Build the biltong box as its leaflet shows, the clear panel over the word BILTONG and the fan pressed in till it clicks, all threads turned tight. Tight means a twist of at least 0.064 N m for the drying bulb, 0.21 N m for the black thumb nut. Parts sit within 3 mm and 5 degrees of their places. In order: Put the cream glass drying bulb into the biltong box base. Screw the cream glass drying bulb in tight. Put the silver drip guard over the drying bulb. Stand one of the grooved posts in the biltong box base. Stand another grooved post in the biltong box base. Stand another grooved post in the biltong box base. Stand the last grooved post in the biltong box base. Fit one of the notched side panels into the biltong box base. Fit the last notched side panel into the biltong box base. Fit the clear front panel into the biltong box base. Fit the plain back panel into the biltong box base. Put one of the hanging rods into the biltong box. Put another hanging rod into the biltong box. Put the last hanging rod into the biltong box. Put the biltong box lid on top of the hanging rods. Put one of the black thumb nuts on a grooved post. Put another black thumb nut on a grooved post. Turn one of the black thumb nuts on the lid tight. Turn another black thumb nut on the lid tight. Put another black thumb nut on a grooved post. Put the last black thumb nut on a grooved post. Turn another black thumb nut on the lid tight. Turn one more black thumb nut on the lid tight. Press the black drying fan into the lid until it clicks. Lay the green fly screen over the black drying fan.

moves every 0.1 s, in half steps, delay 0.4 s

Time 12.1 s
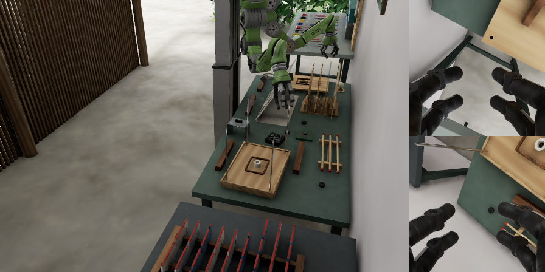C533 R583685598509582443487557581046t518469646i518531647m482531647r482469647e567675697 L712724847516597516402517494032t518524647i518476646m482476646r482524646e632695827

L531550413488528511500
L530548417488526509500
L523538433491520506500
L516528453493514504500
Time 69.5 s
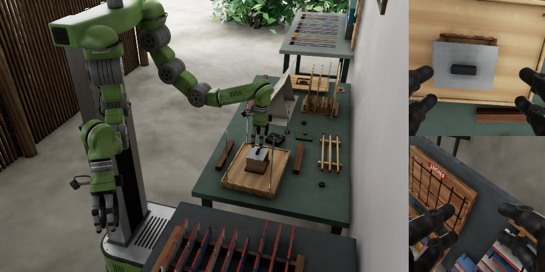C533 R427685429508582443488557581046t518469646i518531647m482531647r482469647e413676528 L559727602499600501532499595092t519554647i518445647m482446647r482553647e490685631

L513452602502452491500t500491500i500512500m500512500r500490500
L506460608501450489500t500492500i500505500m500505500r500495500
L497472612501448487500t500491500i500505500m500505500r500496500
L492482611501446487500t500497500r500498500
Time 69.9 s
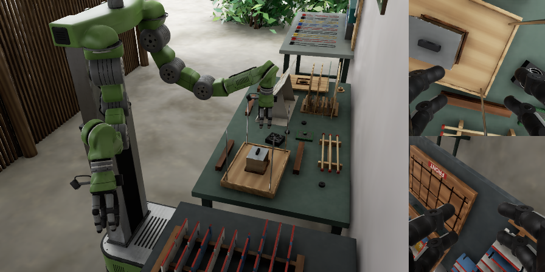C533 R427685429508582443488557581046t518469646i518531647m482531647r482469647e413676528 L565714620499600502504498600074t519548647i518458647m482459647r482539647e496678637

L484496611503446487500t500496499i500510498m500510498r500491498
L478506612502446485500i500502500m500502500r500499500
L474518610502446485500t500495500r500501500
L470526604503448487500t500496500i500503500m500502500r500498500
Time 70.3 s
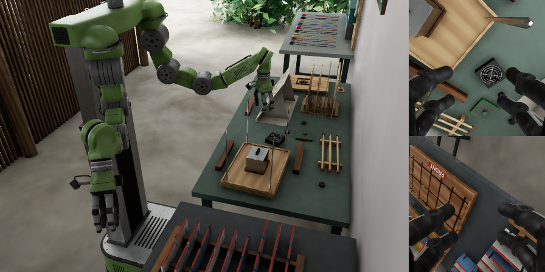C533 R427685429508582443488557581046t518469646i518531647m482531647r482469647e413676528 L567707641507600503468499595055t519537647i518466647m482467647r482532647e494677646

L467536601506452490500t500491498i500512497m500512497r500488497
L464544597506454492500t500498500i500499500m500498500r500501500
L465552593509456494500r500505501
L466556589510458498500
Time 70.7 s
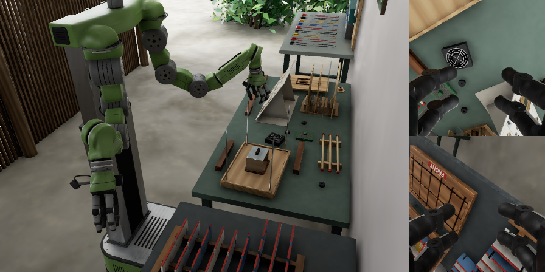C533 R427685429508582443488557581046t518469646i518531647m482531647r482469647e413676528 L563709664515599508435504576048t519534647i518470647m482470647r482530646e487684655

L467560582513462501500
L471560575513468501500m500499500
L476550562511474501500
L482536544509482502500
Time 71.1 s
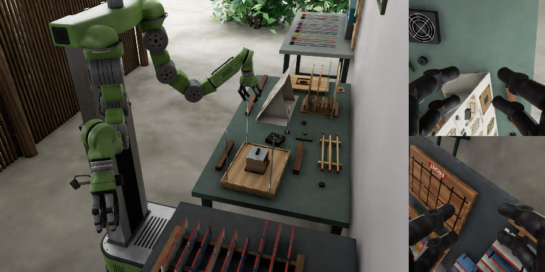C533 R427685429508582443488557581046t518469646i518531647m482531647r482469647e413676528 L556718684516597517414505551043t519530646i518471647m482471646r482528646e480693660

L491518521507490502500
L496506507
hold
hold
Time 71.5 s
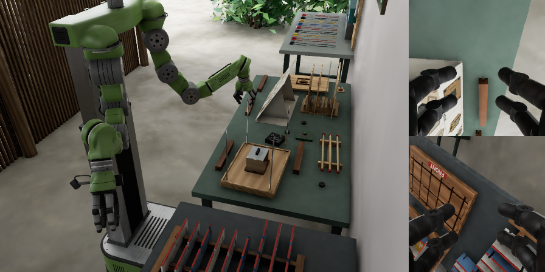C533 R427685429508582443488557581046t518469646i518531647m482531647r482469647e413676528 L551729699510596527405501531045t519531647i518469647m482469647r482531647e475697662

hold
hold
L498500499
hold
hold
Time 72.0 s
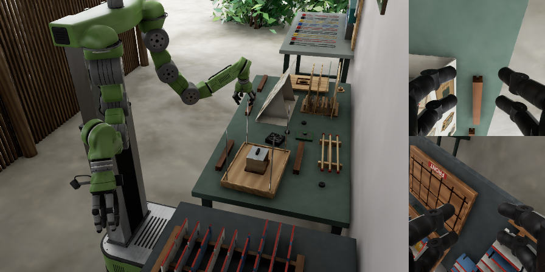C533 R427685429508582443488557581046t518469646i518531647m482531647r482469647e413676528 L550731700509595530404500529045t519531647i518469647m482469647r482531647e475698662

hold
B500503500
B499513500
B498528500
B497542501
B497552501
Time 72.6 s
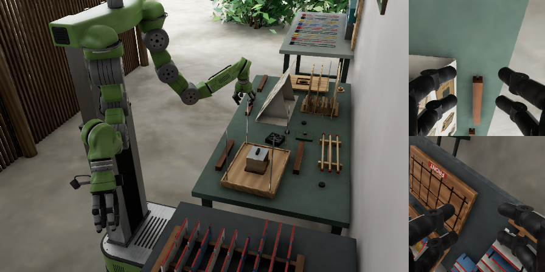C533 R427685429508582443488557581046t518469646i518531647m482531647r482469647e413676528 L550731700509595530404500529045t519531647i518469647m482469647r482531647e475698662

B496557501
B496557501
B496551501
B498541501
